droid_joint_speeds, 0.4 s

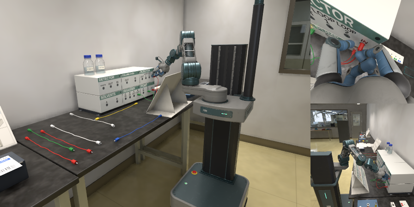R joints 90 54 31 93 -42 25 80, -216 -625 988, 9 -68 -73, -95 15 -26, 10, tips 0 -42 157, 5 0 151, 0 -12 139, 23 0 98. Torso joints 577. Base. Camera 1209 359 1250, -78 -55 -29, -57 82 -2

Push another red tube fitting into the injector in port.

[-0.21, 0.26, -0.45, 0.45, -0.04, 0.03, -0.02, 0.89, 0.000, 0.000, 0.000, 0.000, 0.000, 0.000, 0.000, 0.000, 0.000, 0.000, 0.000, 0.000, 0.000, 0.000, 0.000, 0.000]
